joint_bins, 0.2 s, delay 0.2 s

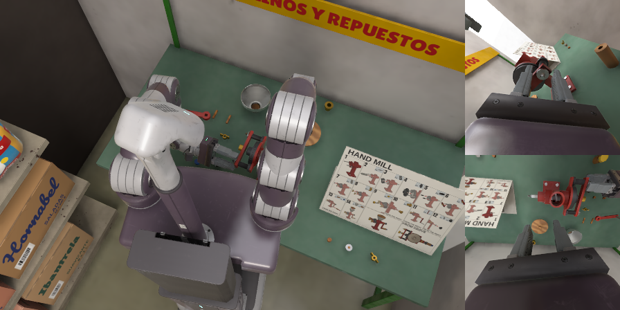R joints 5 6 -4 140 0 38 -5, 312 -212 381, 0 0 -100, 0 100 0, 43. L joints 0 75 35 82 -103 -87 107, 273 -28 159, -24 -97 0, -49 12 -87, 40. Torso joints 817. Base. Camera -288 -184 1515, 39 11 -91, 18 -98 -4

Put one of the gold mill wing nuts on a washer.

128 128 127 129 128 128 128 115 130 142 100 146 126 130 124 108 128 128 128 128
